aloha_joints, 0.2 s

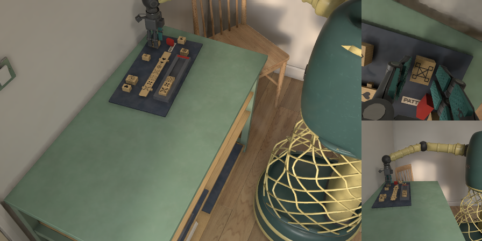R joints 98 31 68 72 102 75 39, 921 -199 44, 0 0 -100, 0 -100 0, 48. Torso joints 574. Camera 231 1181 1272, 25 -59 -77, -94 -35 -3
[1.704, 0.538, 1.191, 1.256, 1.776, 1.315, 0.673, 0.42, 0.574]

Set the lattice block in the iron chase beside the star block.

[1.700, 0.537, 1.190, 1.255, 1.774, 1.311, 0.672, 0.42, 0.574]
